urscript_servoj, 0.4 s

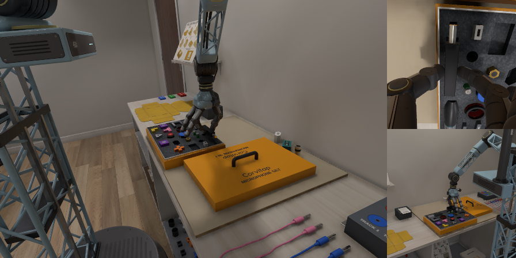R joints 22 78 44 112 -94 43 -104, 586 146 857, -2 0 -100, -99 -17 2, 19, tips 0 -23 176, 30 114 166, 0 19 178, -30 113 166. Torso joints 759. Base. Camera 353 -745 1242, 17 91 -39, 97 -22 -9
servoj([0.3854, 1.3544, 0.7613, 1.9481, -1.6350, 0.7491, -1.8195])
rq_move(224)
set_thumb([0.000, -0.023, 0.176])
set_index([0.030, 0.114, 0.166])
set_middle([0.000, 0.019, 0.178])
set_ring([-0.030, 0.113, 0.166])
set_torso([0.759])
set_base([0.000, 0.000, 0.0000])

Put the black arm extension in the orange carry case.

servoj([0.3814, 1.3515, 0.7570, 1.9497, -1.6336, 0.7465, -1.8187])
rq_move(249)
set_thumb([0.000, -0.021, 0.175])
set_index([0.030, 0.113, 0.166])
set_middle([0.000, 0.014, 0.176])
set_ring([-0.030, 0.114, 0.166])
set_torso([0.758])
set_base([0.000, 0.000, -0.0001])
